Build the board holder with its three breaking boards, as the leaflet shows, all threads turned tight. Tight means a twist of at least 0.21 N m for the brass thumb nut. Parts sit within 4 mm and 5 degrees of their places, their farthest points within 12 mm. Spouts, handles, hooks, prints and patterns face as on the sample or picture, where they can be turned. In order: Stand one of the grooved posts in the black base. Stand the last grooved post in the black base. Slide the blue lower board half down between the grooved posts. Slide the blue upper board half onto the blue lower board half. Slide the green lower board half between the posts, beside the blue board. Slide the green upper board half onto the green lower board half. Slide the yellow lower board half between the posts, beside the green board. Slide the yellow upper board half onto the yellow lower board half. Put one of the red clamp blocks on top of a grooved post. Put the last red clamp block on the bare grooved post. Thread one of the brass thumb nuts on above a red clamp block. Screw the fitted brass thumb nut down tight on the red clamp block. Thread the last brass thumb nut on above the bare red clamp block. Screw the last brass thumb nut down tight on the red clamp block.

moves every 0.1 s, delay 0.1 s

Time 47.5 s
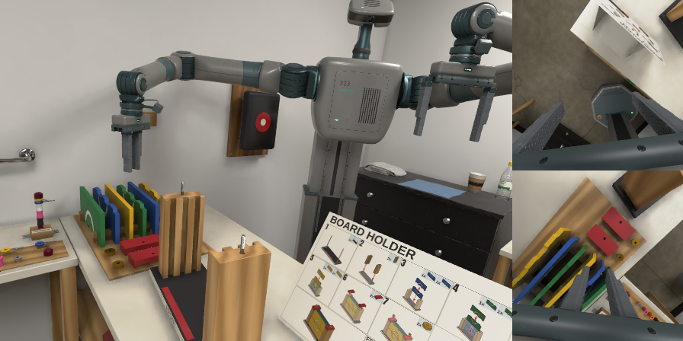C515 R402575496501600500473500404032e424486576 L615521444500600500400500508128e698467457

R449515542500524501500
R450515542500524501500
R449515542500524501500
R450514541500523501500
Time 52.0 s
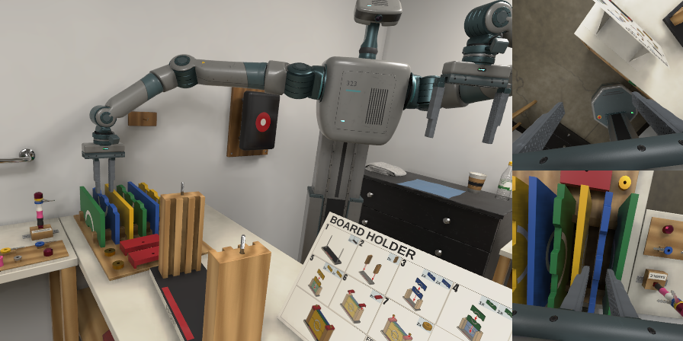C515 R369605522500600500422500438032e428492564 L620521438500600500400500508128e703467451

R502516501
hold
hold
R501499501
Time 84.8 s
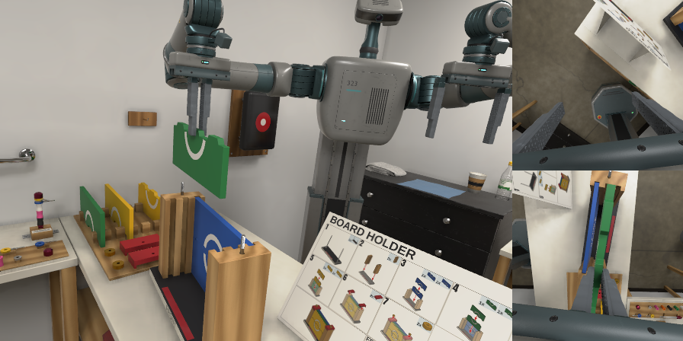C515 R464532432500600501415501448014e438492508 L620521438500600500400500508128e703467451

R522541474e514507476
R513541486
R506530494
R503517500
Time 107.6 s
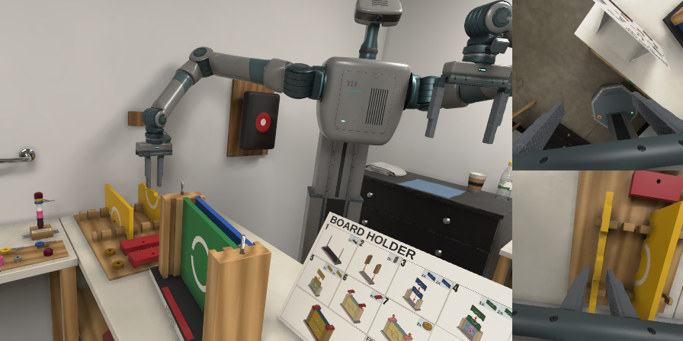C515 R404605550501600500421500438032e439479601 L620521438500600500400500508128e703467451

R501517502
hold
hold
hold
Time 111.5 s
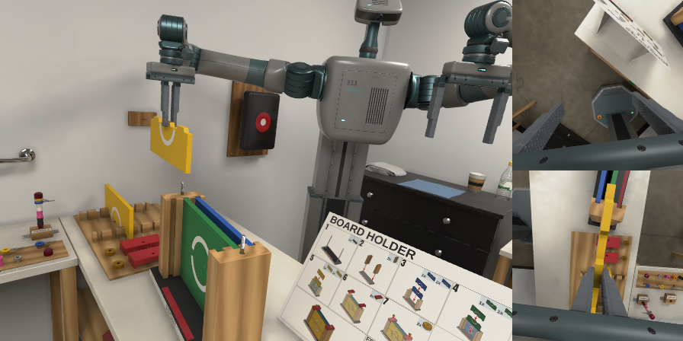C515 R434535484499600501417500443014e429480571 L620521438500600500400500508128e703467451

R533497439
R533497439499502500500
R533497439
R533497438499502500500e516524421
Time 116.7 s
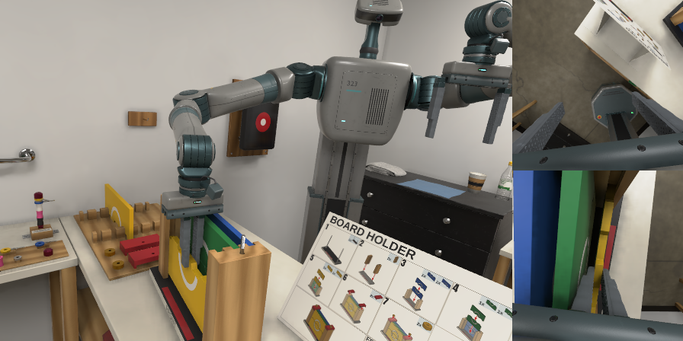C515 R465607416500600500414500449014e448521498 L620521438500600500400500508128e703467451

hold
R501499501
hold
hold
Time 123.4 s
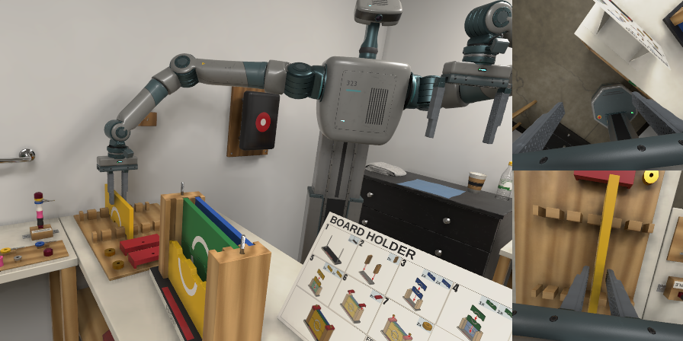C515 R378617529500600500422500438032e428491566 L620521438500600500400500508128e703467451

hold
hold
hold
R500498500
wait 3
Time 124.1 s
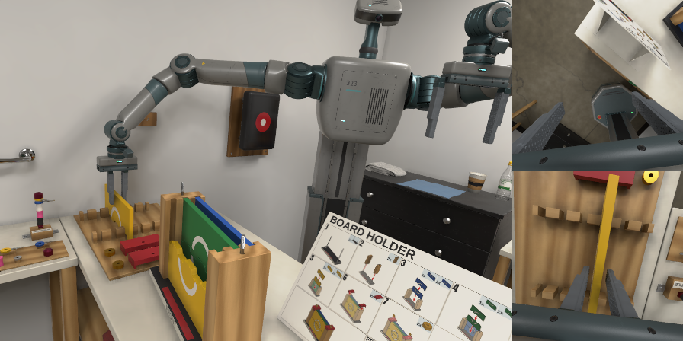C515 R377617529500600500422500438032e428491566 L620521438500600500400500508128e703467451

R501499500500500500468
hold
hold
hold
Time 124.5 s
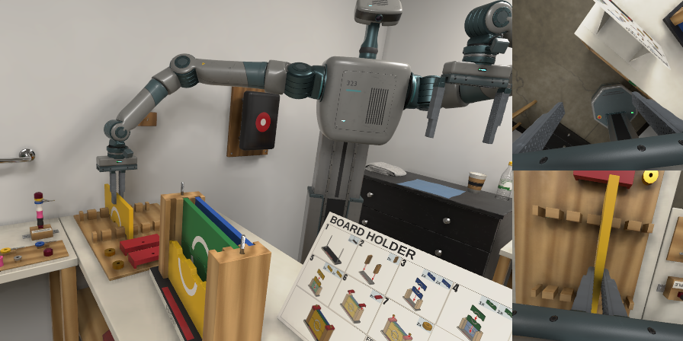C515 R377617529500600500422500438013e428491566 L620521438500600500400500508128e703467451

R501497501
R501488501
R501476501
R502457501499500500500e503485527
R502441501
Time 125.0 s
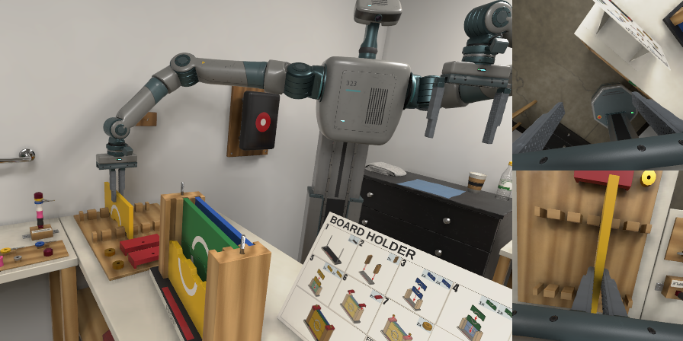C515 R377614528500600501422500438014e428490567 L619521438500600500400500508128e703467451

R507432496
R511431490
R519437480500501500500
R525442471
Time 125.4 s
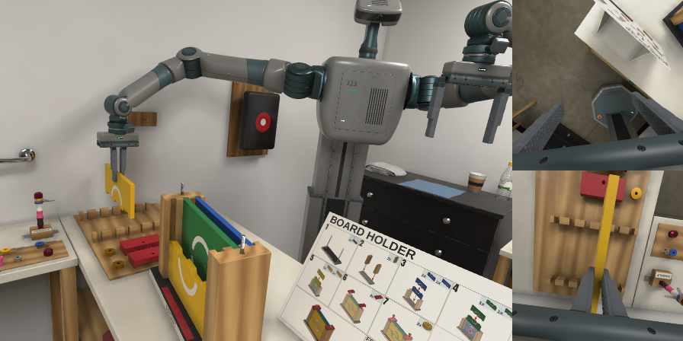C515 R379592526500600500422500438014e431482579 L620520439500600500400500508128e703467452

R531448464500502500500
R533451461
R535453460
R536453460499501499500
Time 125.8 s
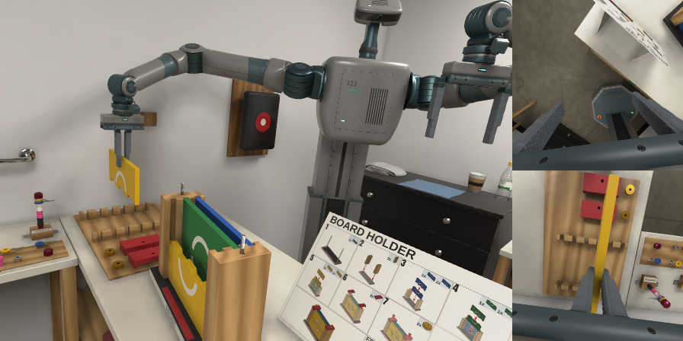C515 R388576514499600501420500439014e432478582 L620521438500600500400500508128e703467451

R537454459499501499500
R536454459499502500500
R536455458
R537456458
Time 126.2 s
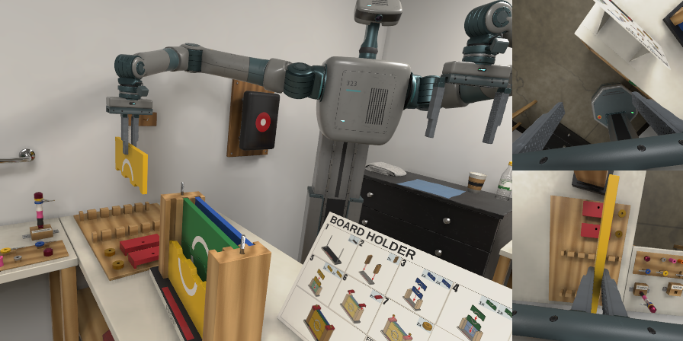C515 R400561500499600500419500441014e431478579 L620520438500600500400500508128e703467451

R539462456499501499500
R542469454499502499500
R544479451
R544487449500502500500
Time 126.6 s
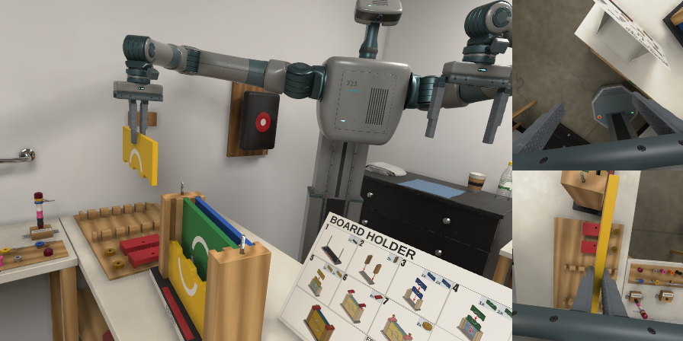C515 R412550485500600500418500442014e429481570 L620521438500600500400500508128e703467451

R546493447
R546496447500502500500
R546497447
R546497447499502500500e505521440
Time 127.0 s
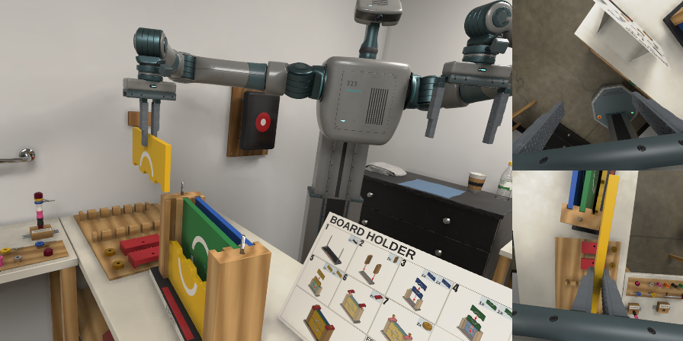C515 R426548467500600501417500444014e427489554 L620521438500600500400500508128e703467451

R547497448e509518440
R546497447499502500500
R547497448
R546498447
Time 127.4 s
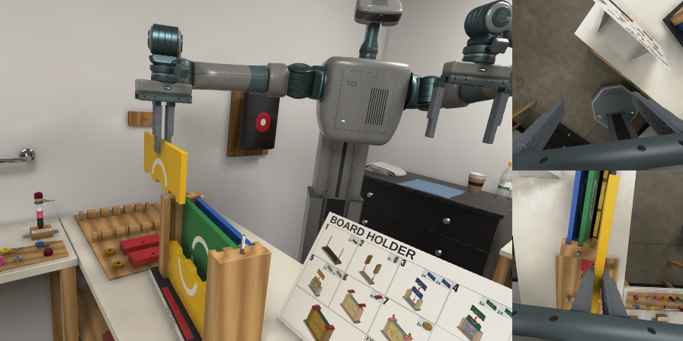C515 R440548449500600500416500446014e429496534 L620520438500600500400500508128e703467451

R546498447499502500500
R546498447
R546501449499502500500
R543506452
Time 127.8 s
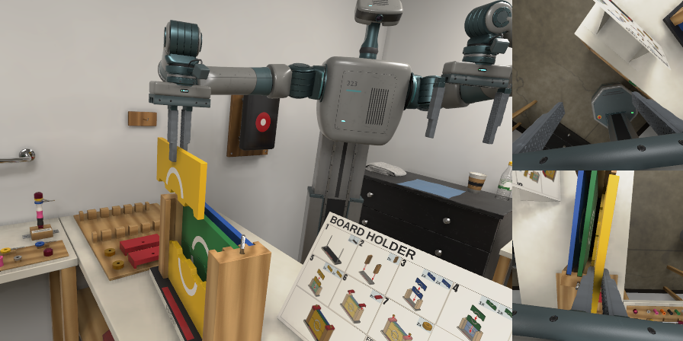C515 R452548432500600500415500448014e435500514 L620521438500600500400500508128e703467451

R536509461500501500500
R526511472500501500500
R516507485
hold
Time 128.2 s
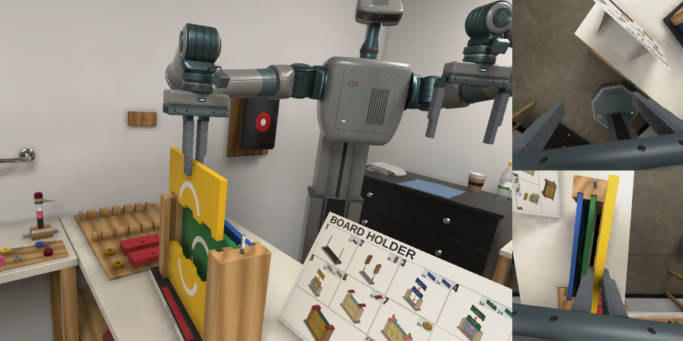C515 R464551418500600500414500449014e444504498 L620521438500600500400500508128e703467451

hold
hold
hold
hold
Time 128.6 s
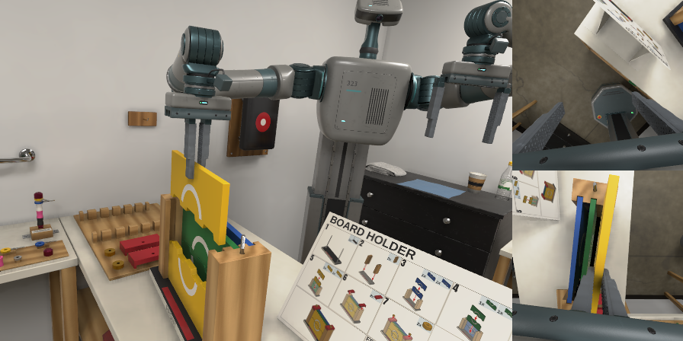C515 R465553416500600500414500449014e445504497 L620520438500600500400500508128e703467451

hold
R501497501
R501499501
R500501500
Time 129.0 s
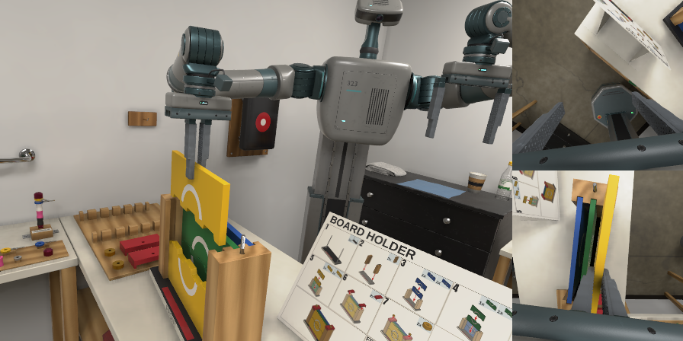C515 R466553416500600500414500449014e445504497 L620521438500600500400500508128e703467451

R501503500
R501504501
R502504501
R501503502
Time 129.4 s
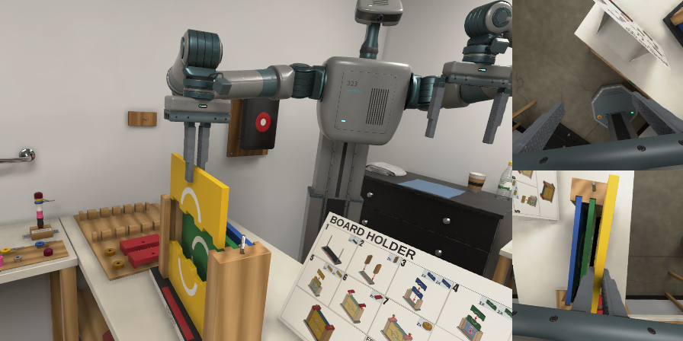C515 R465555415500600500414500449014e445505497 L620521438500600500400500508128e703467451

R501503502
R501503502
hold
hold
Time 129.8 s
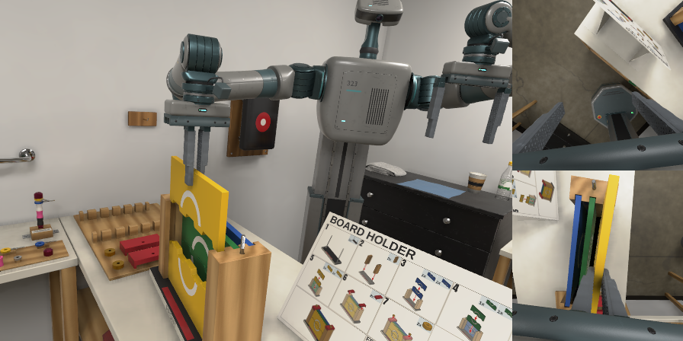C515 R465557416500600500414500449014e445506497 L620521438500600500400500508128e703467451

hold
R502498501
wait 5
R502497502
hold
hold
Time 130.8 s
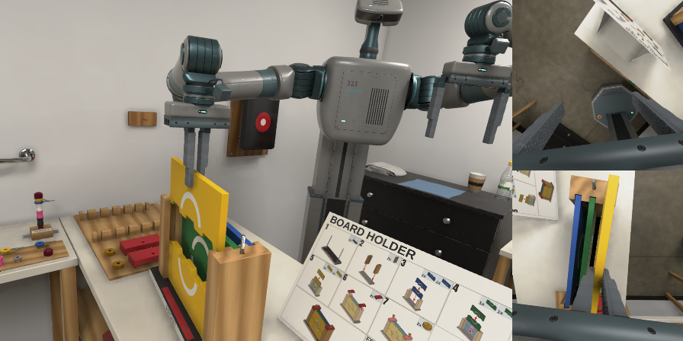C515 R465557416500600500414500449014e445506497 L620521438500600500400500508128e703467451

R501497502
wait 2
R501507502
R501519501
R501536501
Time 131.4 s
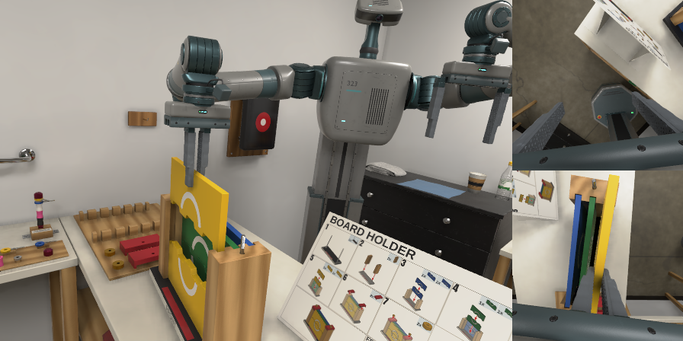C515 R465558416500600500414500449014e445506497 L620521438500600500400500508128e703467451

R501547501e503517501
R502552502
R502550502
R501539502
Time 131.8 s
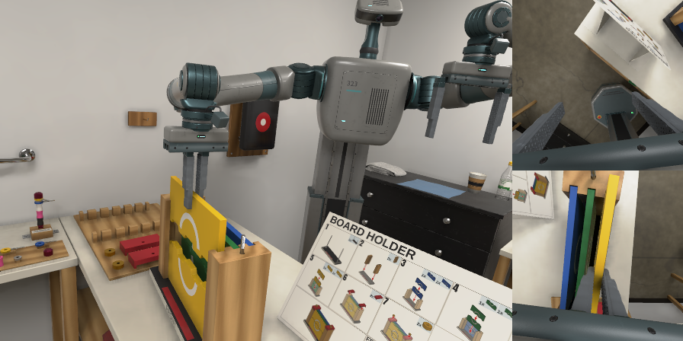C515 R465572416500600500414500449014e445512499 L620521438500600500400500508128e703467451

R501527502
R501517501
R502512501
hold
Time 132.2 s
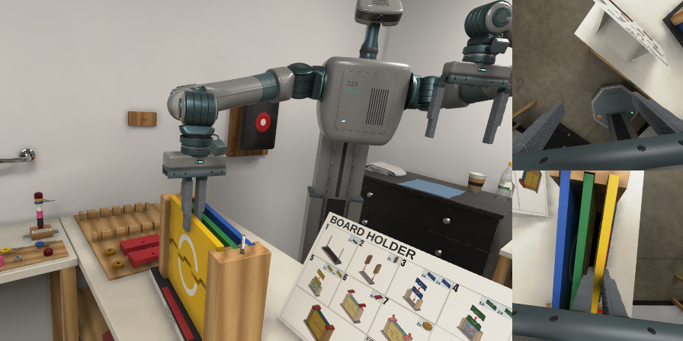C515 R465583416500600500414500449014e446516499 L620521438500600500400500508128e703467451

hold
R501499502
hold
hold
R501500501500500500510
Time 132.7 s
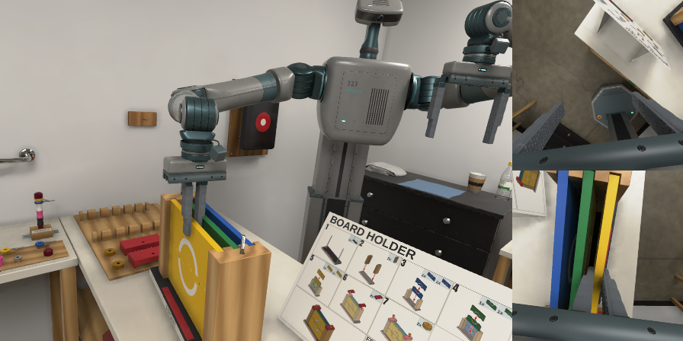C515 R465586416500600500414500449014e446517499 L620521438500600500400500508128e703467451

R501500501500500500508
hold
hold
R501493501
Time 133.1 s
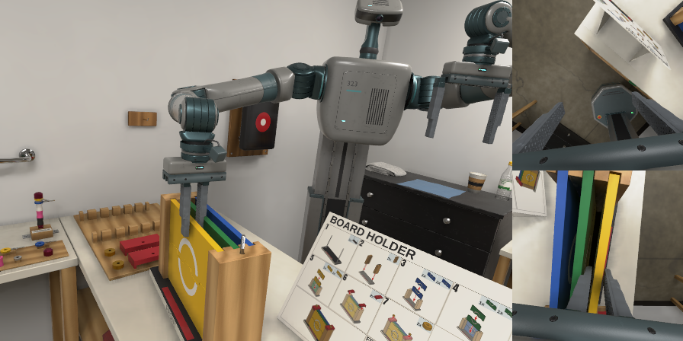C515 R465586416500600500414500449022e446517499 L620521438500600500400500508128e703467451

R501482501
R501465502
R500448503499501500500
R496441509500506500500
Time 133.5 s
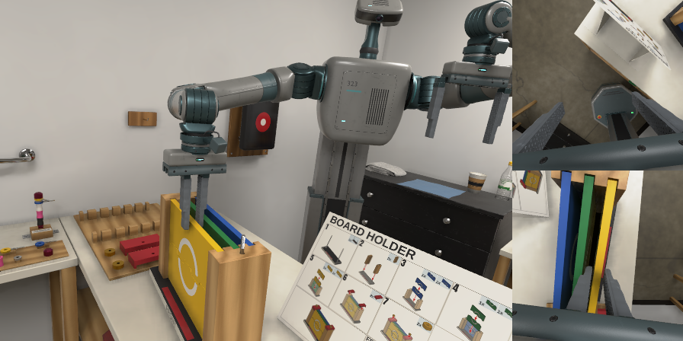C515 R465580416500600500414500449022e446516499 L620521438500600500400500508128e703467451

R490446518500512500500
R483460527500518500500
R479476532500522500500e483486525
R477488534500524500500
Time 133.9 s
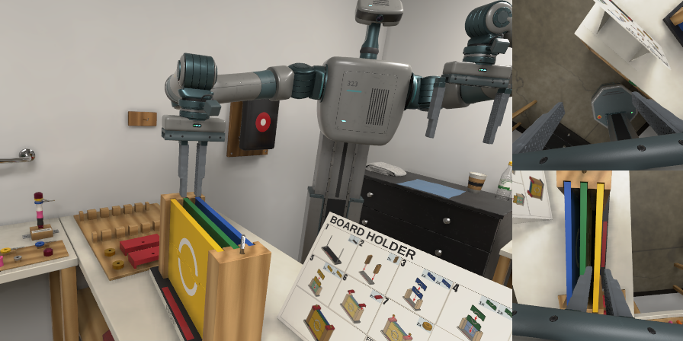C515 R463565420500600500409500459022e442509503 L620521438500600500400500508128e703467451

R477494535500525500500
R477496536500525500500
R477496536500525500500
R477496536501525499500
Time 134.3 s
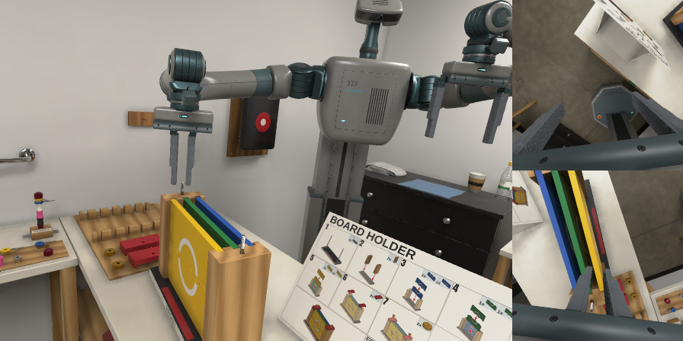C515 R454562433499600499401499489022e436506514 L620521438500600500400500508128e703467451

R477496535501525499500
R476496535500525500540
R476496535500525500540
R476496536500525500539
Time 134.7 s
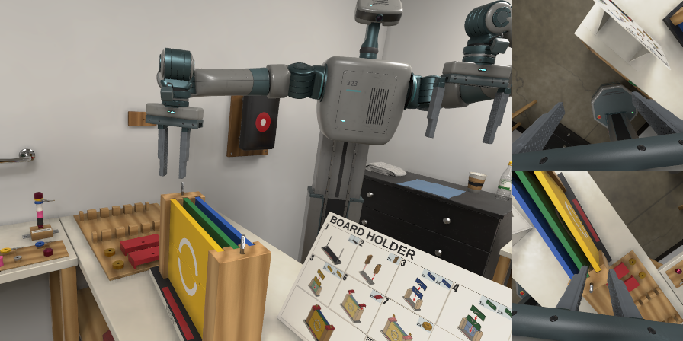C515 R446561444500600499402500518054e432503527 L620521438500600500400500508128e703467451

R477496536500525500500
R477496535500525500500
R477498535500525500500
R477508534500525500500
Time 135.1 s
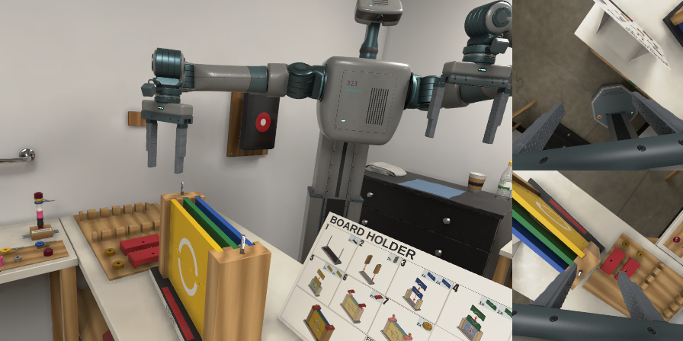C515 R439560454500600499409500542077e429498540 L620521438500600500400500508128e703467451

R479524533501523500500
R482541528500520500500
R486555522500515500500
R490564516500511500500
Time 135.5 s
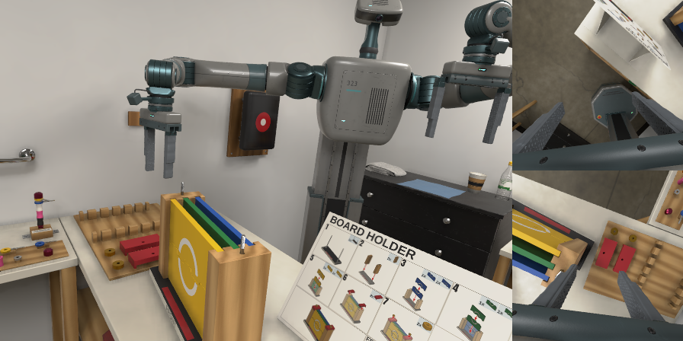C515 R431569466500600500425500566077e428493550 L620520438500600500400500508128e703467451

R493568512500508500500
R495570510500506500500
R495570509500505500500
R496570509500505501500
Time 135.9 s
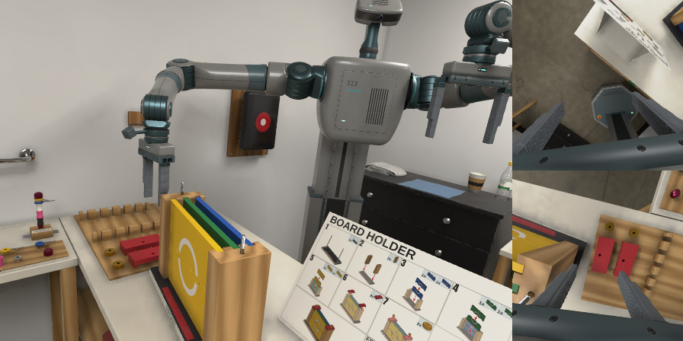C515 R429592470500600500432500573077e428495551 L620521438500600500400500508128e703467451

R495569509499505501500
R496562508499505501500
R497550507499504500500
R498534505500503500500e503513489
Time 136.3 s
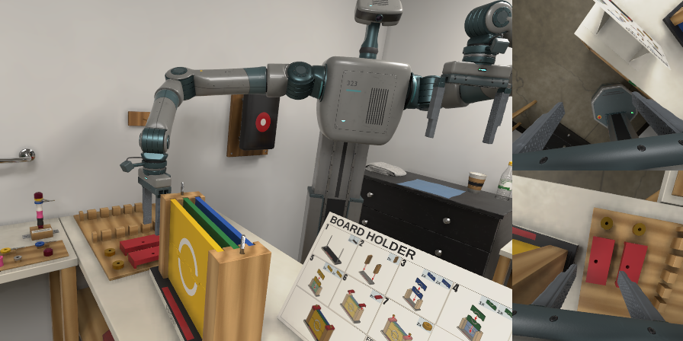C515 R427614472500600500436500577077e428503547 L620521438500600500400500508128e703467451

Re502508492
hold
R501500501
hold
